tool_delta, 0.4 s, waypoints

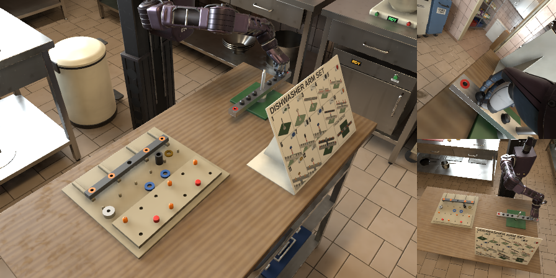R 310 837 1309, 4 100 -5, 78 -7 -62, 10, tips 12 27 104, 21 53 106, 4 45 106, -9 36 47, -18 35 43. Base. Camera 913, 1 68 73, 100 -1 0

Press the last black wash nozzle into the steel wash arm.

R500500500500500500522t500492500i499509500m501517500r500497504l500499504 B500500500
